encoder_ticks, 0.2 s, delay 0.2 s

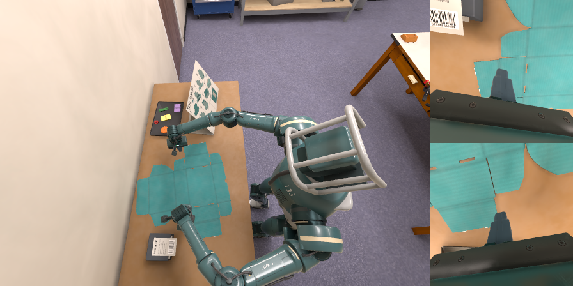R joints 83 19 -100 35 -84 77 -89, 638 -248 79, 2 -1 -100, 96 27 1, 0. L joints 100 28 -117 83 -79 69 48, 531 157 124, 2 1 -100, -5 -100 -1, 0. Torso joints 465. Base. Camera 359 248 1135, 6 -46 -88, -100 -7 -3
2994,2263,909,2452,1088,2921,1034,0,3190,2367,717,2987,1151,2836,2593,0,465,0,0,2048

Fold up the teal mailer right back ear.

2990,2258,909,2444,1086,2913,1038,0,3137,2344,702,2926,1152,2799,2752,0,465,0,0,2048
